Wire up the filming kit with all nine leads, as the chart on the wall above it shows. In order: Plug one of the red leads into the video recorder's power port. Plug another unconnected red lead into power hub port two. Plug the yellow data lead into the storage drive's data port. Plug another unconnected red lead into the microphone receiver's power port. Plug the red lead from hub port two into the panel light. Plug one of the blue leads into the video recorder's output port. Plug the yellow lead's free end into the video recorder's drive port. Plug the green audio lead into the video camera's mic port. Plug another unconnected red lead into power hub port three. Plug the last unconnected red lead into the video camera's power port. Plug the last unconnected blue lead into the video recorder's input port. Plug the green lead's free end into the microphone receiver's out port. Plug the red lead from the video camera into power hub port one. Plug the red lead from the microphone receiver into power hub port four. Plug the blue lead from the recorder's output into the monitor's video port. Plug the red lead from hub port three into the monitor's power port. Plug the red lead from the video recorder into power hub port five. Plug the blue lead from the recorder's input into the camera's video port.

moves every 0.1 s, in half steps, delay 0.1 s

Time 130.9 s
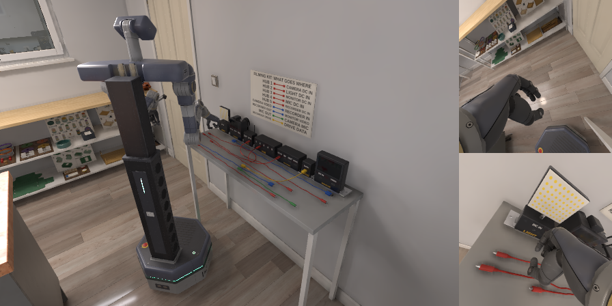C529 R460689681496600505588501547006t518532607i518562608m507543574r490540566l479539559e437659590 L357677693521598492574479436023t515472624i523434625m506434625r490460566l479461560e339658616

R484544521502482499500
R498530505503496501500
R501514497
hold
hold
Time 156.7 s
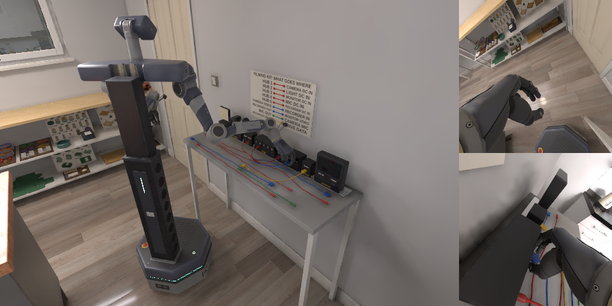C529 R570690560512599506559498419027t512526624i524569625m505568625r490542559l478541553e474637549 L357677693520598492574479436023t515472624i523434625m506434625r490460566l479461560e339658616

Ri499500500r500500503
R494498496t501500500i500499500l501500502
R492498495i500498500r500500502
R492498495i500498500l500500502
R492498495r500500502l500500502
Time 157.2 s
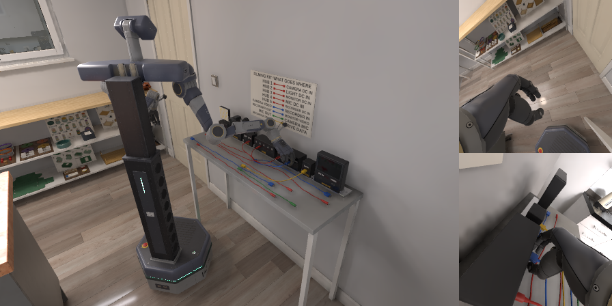C529 R569690559512599506559498419027t514526624i524569625m506568625r490542563l479539558e473637549 L357677693520598492574479436023t515472624i523434625m506434625r490460566l479461560e339658616

Rr500499501
Rr500499501
Rt501503500i500496500m500496500r500499501
Rt501504500i500495500m500495500
Ri500495500m500495500
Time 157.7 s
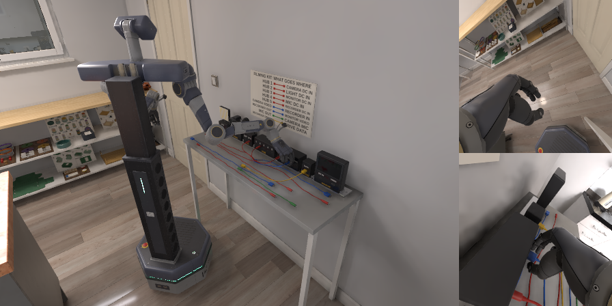C529 R568690559512599506559498419025t515527624i524567625m506567625r490540566l479539560e472638549 L357677692520598492574479436023t515472624i523434625m506434625r490460566l479461560e339658616

Rt500503500i500495500m500495500
Rt500503501i500499500m500495500
Rt500503499i500497499m500498499
Rt501516495i499491497m500493496r500500498l500500498
Rt503527489i498486495m499488493r500500497
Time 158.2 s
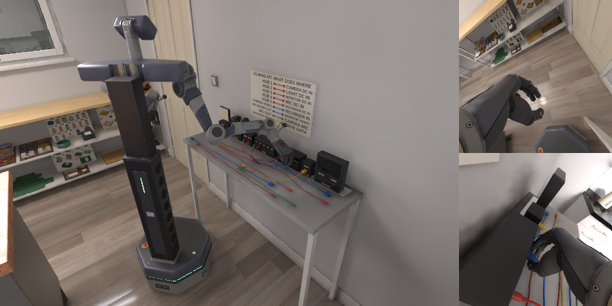C529 R568690559512599506559498419017t515530625i524563626m506561626r490540566l479539560e472638549 L357677692520598492574479436023t515472624i523434625m506434625r490460566l479461560e339658616

Rt503530487i497484494m499486493l501500497
Ri497483494m499485493r500500497
Rr500500497l501501498
Rl500500498
Rr500500497l500500498
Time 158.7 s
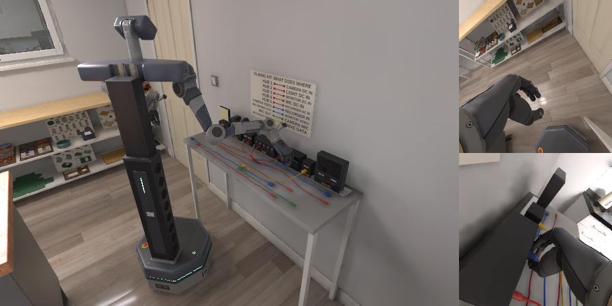C529 R568690559512599506559498419014t515532624i524562625m505561625r491540562l479540556e472638549 L357677693520598492574479436023t515472624i523434625m506434625r490460566l479461560e339658616

hold
Rr500501497l500501498
R501498502502502499500
R504498505503506497500
R505498509502508495500r499501499l500501498
R509498512504508494500
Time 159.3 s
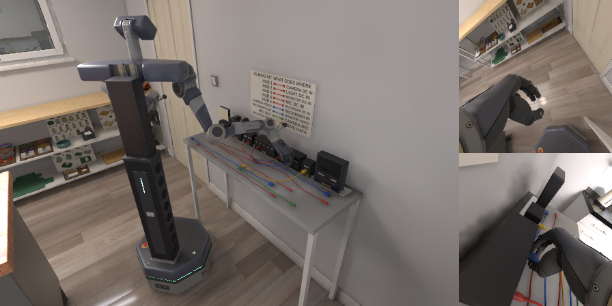C529 R569690559513599506557498418014t514532624i524561625m505561625r491541558l479541553e473638549 L357677692521598492574479436023t515472624i523434625m506434625r490460566l479461560e339658616

R512498515504508494500
R513498517502508495500r500501499
R511498517502506495500
R511498517502502495500t509529488r500501499
hold
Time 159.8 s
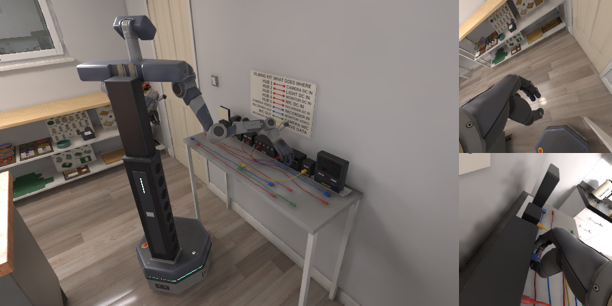C529 R570690559517598507549498413013t510533623i523560625m505562625r490542556l478542551e474638551 L357677692521598492573479435023t515472624i523434625m506434625r490460566l479461560e339658616

R508498516503498497500
hold
Rt512529488m500482492
hold
R508498516
R504498509
R498498501
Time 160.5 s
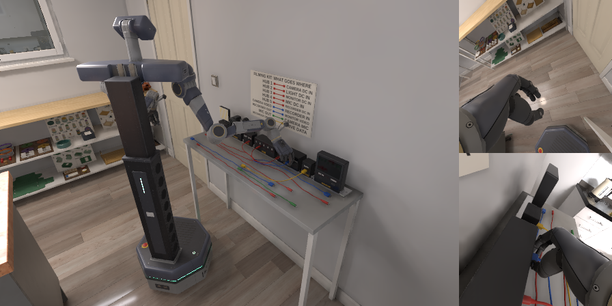C529 R570690560517598507549498413013t510533623i523560625m504562625r490543556l478542551e474638551 L357677692521598492574479436023t515472624i523434625m506434625r490460566l479461560e339658616

R495500493t513529488
R494500489t509522491i498488495m501487494
R495498491t502508498i499496499m501496499
Rt498500500i500501500m500501500
Rt498499499i500503500m499503500
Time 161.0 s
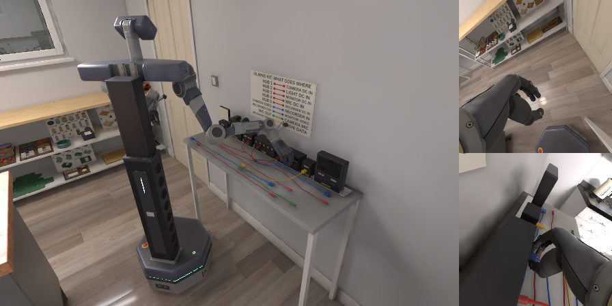C529 R569690559518598508550498414015t513531624i524560625m505561625r490543556l478542551e472638550 L357677693520598492574479436023t515472624i523434625m506434625r490460566l479461560e339658616

Rt498498499i500504500m499504500
Rt499498499i500505500m499505500
Rm500503500
Rt499499500m500501500
R497498499
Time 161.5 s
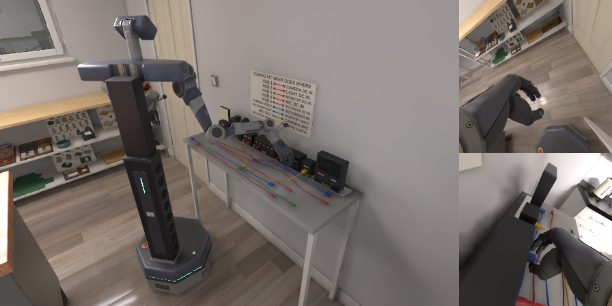C529 R569690558518598508550498413025t511527623i524566625m504567625r490543556l478542551e472638550 L357677693521598492574479436023t515472624i523434625m506434625r490460566l479461560e339658616

R495492498
R492482495
R480470486t502500500m501500500r500499502l500499502
R466464477t503500501i500501500r500499504l500499503
R454472474500494500500t503500501m502500500r500497505l501497504
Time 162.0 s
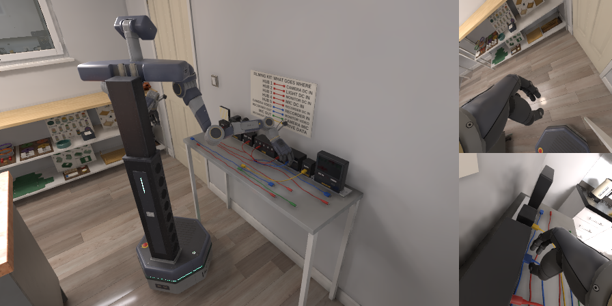C529 R567686556518598508550498413025t511526623i524566625m504567625r490542556l478541551e470639548 L357677693520598492574479436023t515472624i523434625m506434625r490460566l479461560e339658616

R449484478500486500500t503502501i500498500m502497500r500499508l501498507e442522488
R445492495499468503500t502503500m501498500e430524490
R442498511498448505500t502514497i499493499m500493498r500501502l500501502
R437500521497436503500t501504499i500498499m500498499r500500501l500501501
R434498525497430503500t501511497i499495499m500494498r500500499l500501499
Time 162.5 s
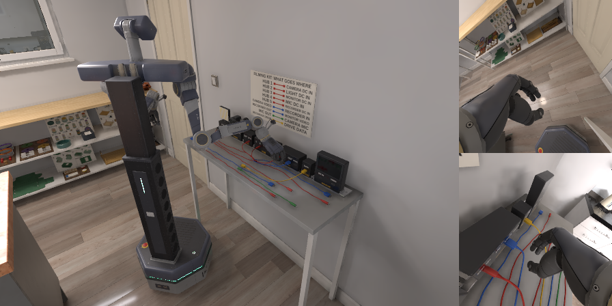C529 R553682554514598511569498428018t515531624i524564625m506564625r490541565l479539559e453644544 L357677692520598492574479436023t515472624i523434625m506434625r490460566l479461560e339658616

R433498525497428503500t500494502i500502501m500503501r500499501l500500501
R431498526497426503500r500500501
R431500528497426503500
R433500525497426503500
R433500525496426501500
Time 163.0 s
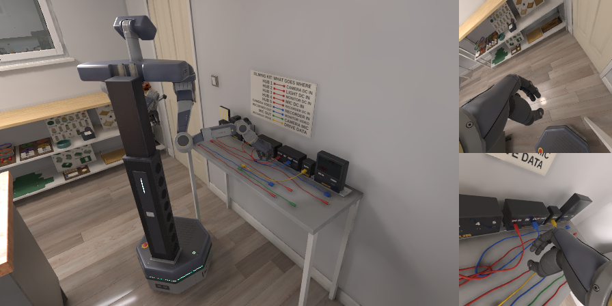C529 R535682562503599513599498487019t515530624i523563625m506564625r490540566l478539560e432639535 L357677692520598492574479436023t515472624i523434625m506434625r490460566l479461560e339658616

R433500525496428501500e470450460
R433502527496428501500e476468477
R435508526496430500500e481488494
R446522522497442499500e486508509
R459534517498456501500e495512510
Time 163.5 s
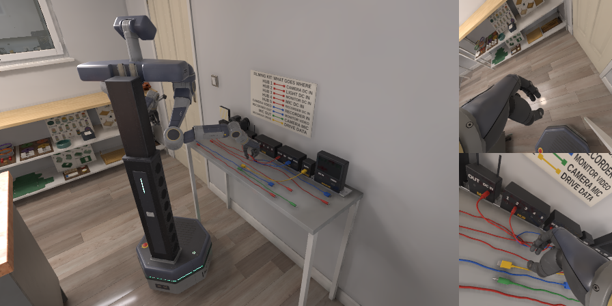C529 R517683569496600507585499553020t515529625i523564625m506564625r490540566l478539560e424629527 L357677692521598492574479436023t515472624i523434625m506434625r490460566l479461560e339658616

R478528508498474501500
R492514501
R497504499
hold
hold
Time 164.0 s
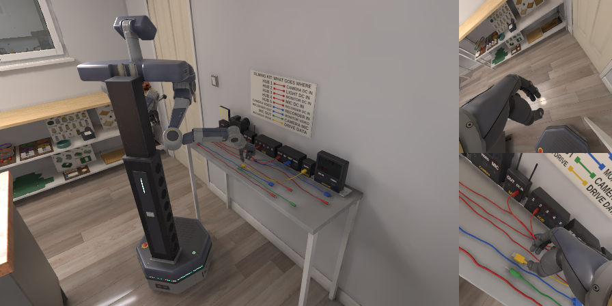C529 R511689571495600505572500569020t515529625i523564625m506564625r490540566l478539560e423631529 L357677692521598492574479436023t515472624i523434625m506434625r490460566l479461560e339658616

R491506505501504502500
R487516511501506502500
R487528511501506502500
R490538508
R493542505
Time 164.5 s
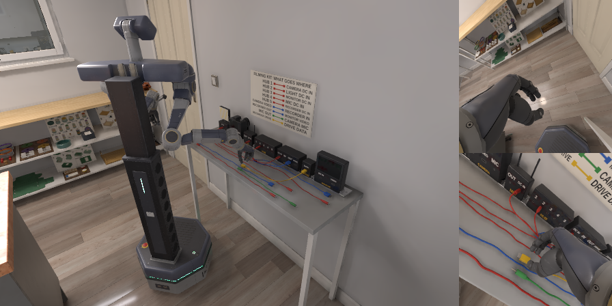C529 R509693573494600506575500567020t515529625i523564625m506564625r490540566l478539560e421633531 L357677692521598492574479436023t515472624i523434625m506434625r490460566l479461560e339658616

R498538501
R499524498
R499512498t500505500i500496500m500496500
Rt500506500i500495500m500495500
Rt499506500i500494500m500495500
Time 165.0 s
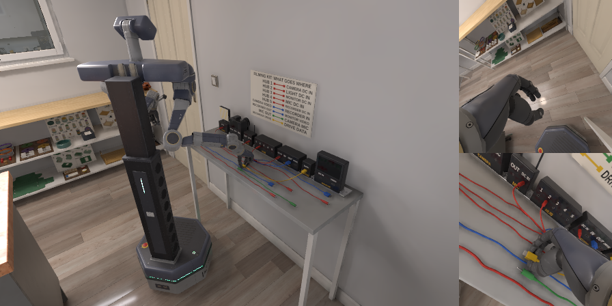C529 R509700574494600506575500567017t516530625i523562626m506562625r490540566l478539560e421635533 L357677692521598492574479436023t515472624i523434625m506434625r490460566l479461560e339658616

Rt499501499i500498500m500495500
Rt501514496i499493498m500494498r500500499l501500499
Rt502527490i498487495m499489494r500500497l501500497
Rt504537484i497483493m499485492
Rr500500497l500500497
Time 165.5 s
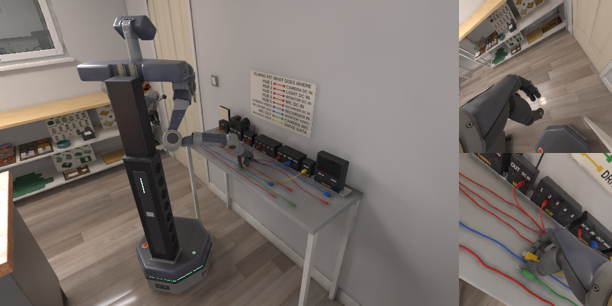C529 R508700574494600506575501567011t516532625i524558625m506558625r490540564l479539558e421635533 L357677692521597492574479436023t515472624i523434625m506434625r490460566l479461560e339658616

Rr500500497
Rr500500497l500500498
Rr500500497l501501498
hold
R502490499r500501497l500501498
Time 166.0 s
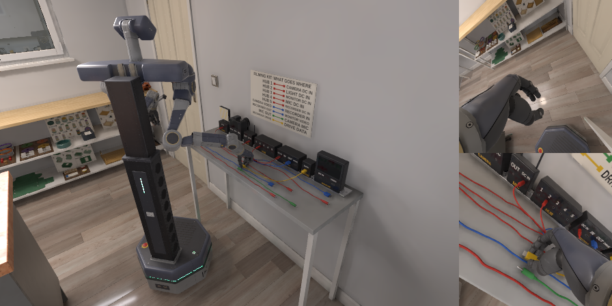C529 R508700574494600506575501567011t516532625i523558625m506558625r490540560l479540554e421635533 L357677692521597492574479436023t515472624i523434625m506434625r490460566l479461560e339658616

R505474496502502499500
R521448482502506499500
R542428463500514500500r499501498l500501498
R566430441500532500500
R583444424502552499500
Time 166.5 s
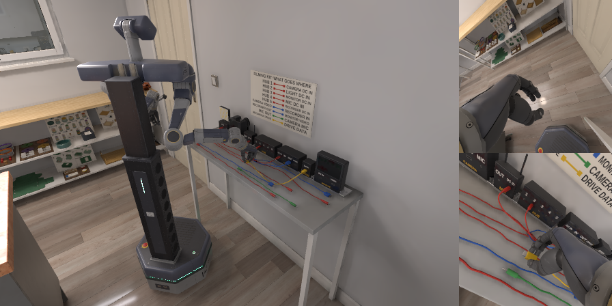C529 R515688568494600507580500560011t516533625i523558626m506559625r490542557l478541552e423633530 L357677693521598492574479436023t515472624i523434625m506434625r490460566l479461560e339658616

R591466417502564499500r500502499
R592486416499570498500
R594496416499574498500
R591500419499574498500
R578500430499574498500
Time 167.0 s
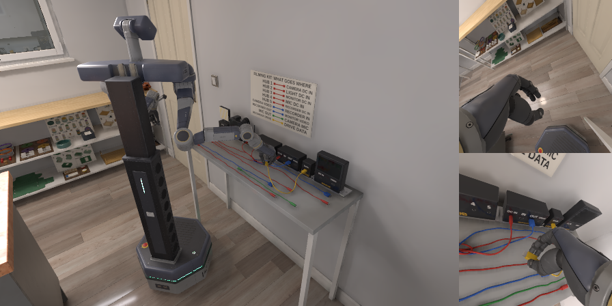C529 R541682546500599510600500501011t516533625i523558626m506559625r490543556l478542551e436632528 L357677692521598492574479436023t515472624i523434625m506434625r490460566l479461560e339658616

R561500445499574498500
R534500466499574496500
R511500485497574497500
R501498497497568499500
R496498501497558499500
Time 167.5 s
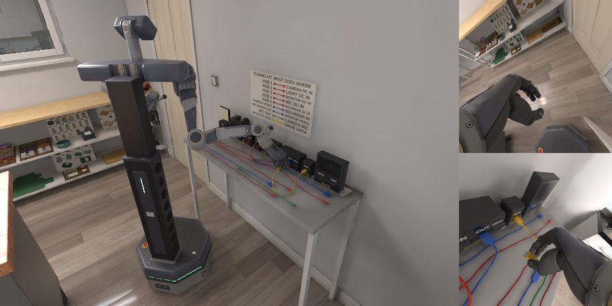C529 R553682536507599508578499437011t516533625i523558626m506559625r490543556l478542551e450637534 L357677692521598492574479436023t515472624i523434625m506434625r490460566l479461560e339658616

R496502501497540499500
R497502499498522501500
hold
hold
R496498500
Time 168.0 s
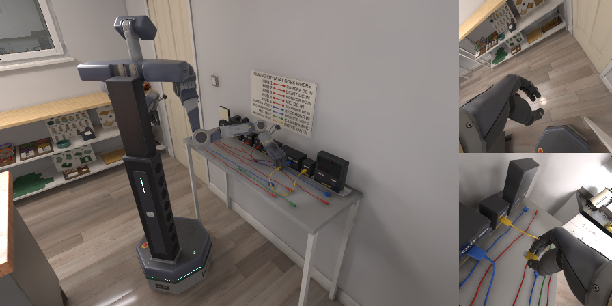C529 R553682536509599505559499419011t516533625i523558626m506559625r490543556l478542551e455639538 L357677692520598492574479436023t515472624i523434625m506434625r490460566l479461560e339658616

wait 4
R498498501
hold
hold
hold
R506504504501504497500
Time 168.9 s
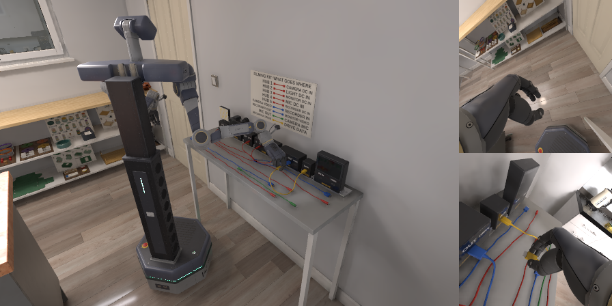C529 R553682536509600505559498419011t516533625i523558626m506559625r490543556l478542551e455639539 L357677692521598492574479436023t515472624i523434625m506434625r490460566l479461560e339658616

R516512513501508497500
R533520524501514497500
R546526532501520497500
R553524538501518497500
R555518539501512497500
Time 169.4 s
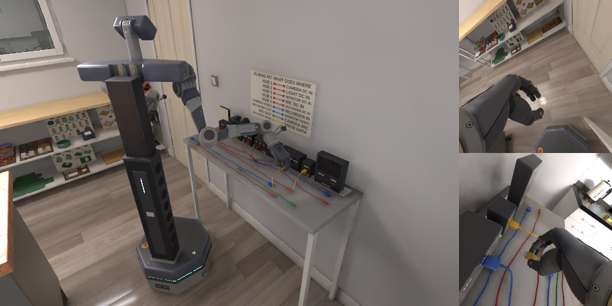C529 R562687542511599505549499413011t516533625i523558626m506559625r490543556l478542551e464638542 L357677692521598492574479436023t515472624i523434625m506434625r490460566l479461560e339658616

R550508537499508498500
R539500530
R524498519
R512498510
R507496506
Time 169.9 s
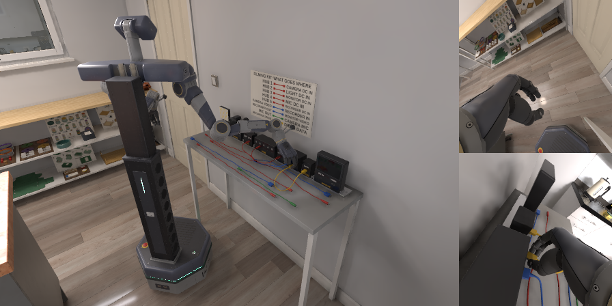C529 R573690550512599504544498410011t516533625i523558626m506559625r490543556l478542551e478633549 L357677693520598492574479436023t515472624i523434625m506434625r490460566l479461560e339658616

R504496505499496498500
R501498508501494497500
R502498512502494499500
R507498512503494497500
R512498515504496492500
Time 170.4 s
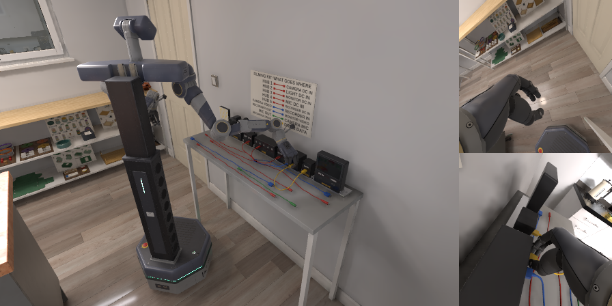C529 R574689551512599504547498412011t515533625i523559626m506559625r490543556l478542551e479633550 L357677692521598492574479436023t515472624i523434625m506434625r490460566l479461560e339658616

R515498516505496490500
R515498518507496489500
R515500518
Rt510534485i497483493m499483492
R508498516
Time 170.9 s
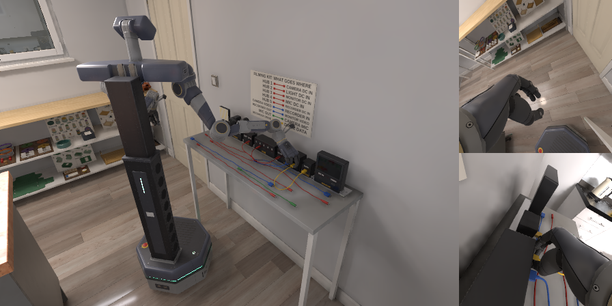C529 R576689552518598507547498412010t510534624i523558626m506561625r490543556l478542551e479633550 L357677692521598492573479436023t515472624i523434625m506434625r490460566l479461560e339658616

hold
hold
R503500507t512533485m499482491
R498500501
R494498496501498497500
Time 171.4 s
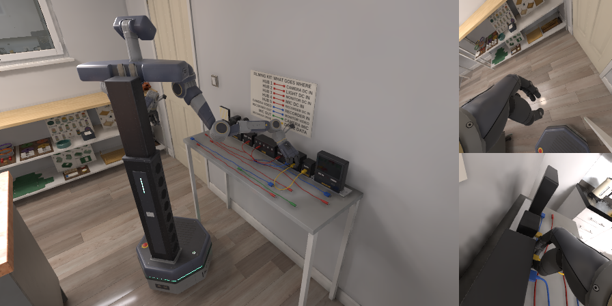C529 R576689552518598508548498412010t511534624i522559626m507560625r490543556l478542551e478633550 L357677692521598492574479436023t515472624i523434625m506434625r490460566l479461560e339658616

R493498492t509526490i499487495m498486494
R493498492t502509497i500495498m499495498
Rt499500500i499501500m499501500
Rt498498500i499502500m500502500
Rt499498500i499503500m500503500
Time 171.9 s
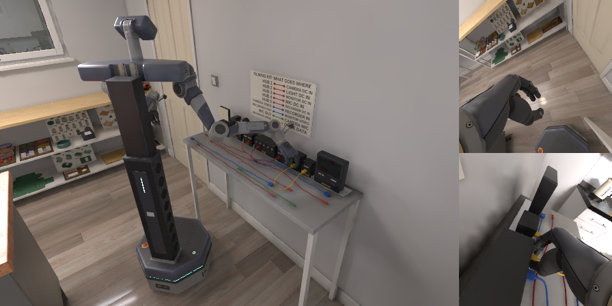C529 R576689552519598508549498413014t513531625i522560626m508562626r490543556l478542551e476634549 L357677693520598492574479436023t515472624i523434625m506434625r490460566l479461560e339658616

Rt499497499i499504500m500504500
Rt501496499i500505500r500498504l500498504
Rt502497500i501504500m499502500l500499503
Rt503499501i502502500r500498507l501498506
Rr500500504l501499504
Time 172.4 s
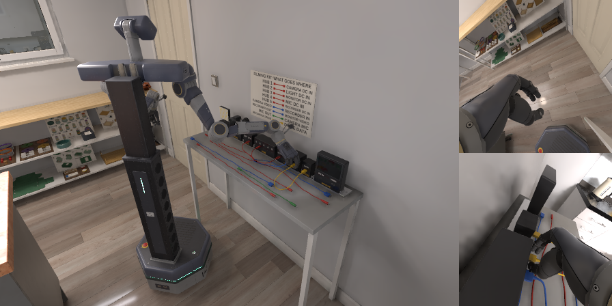C529 R575689551519598508548498413024t513527624i522566626m507566626r490541559l478540554e476634548 L357677692520598492574479436023t515472624i523434625m506434625r490460566l479461560e339658616

Rt501501500r500500504l500500503
R495490498l500500502
R492482495r500500502
R479472484
R466464477500498500500r500499501l500500501
